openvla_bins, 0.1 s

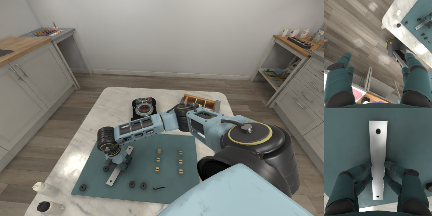R -197 265 621, 0 70 72, 94 25 -24, 24, tips 18 -20 130, 19 20 131, -19 20 131, -19 -20 130. L -480 202 49, 0 70 71, 85 -38 37, 112, tips 19 66 131, 19 -66 131, -19 -66 131, -19 66 131. Base. Head -43 46. Camera 652, 0 -70 -71

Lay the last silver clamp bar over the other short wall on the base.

129 122 122 128 128 128 20 128 128 128 128 128 128 128 128 128 128 128 128 128 128 128 128 128 128 255 128 128 128 128 128 128 128 128 128 128 128 128 128 128 128 128 128
